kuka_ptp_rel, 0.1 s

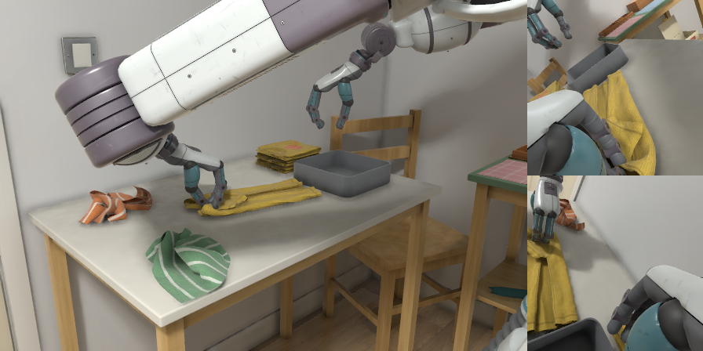R joints 79 82 -82 118 69 -39 14, 582 -382 176, 0 0 -100, 88 47 0, 32, tips 21 32 153, 30 84 155, 6 84 155. L joints 74 28 -78 73 110 -62 -79, 681 -2 21, -3 -14 -99, 29 95 -14, 0, tips 23 -51 151, 30 -69 153, 6 -70 153. Torso joints 526. Camera -117 753 439, 61 -73 -30, -77 -64 0

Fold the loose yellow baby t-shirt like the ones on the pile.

R: GRIP(32.6)
L: SET_thumb({thumb_x 0.1, thumb_y -1.9, thumb_z -0.9})
L: SET_index({index_x 0.0, index_y 2.2, index_z -0.8})
L: SET_middle({middle_x 0.0, middle_y 1.1, middle_z -0.4})
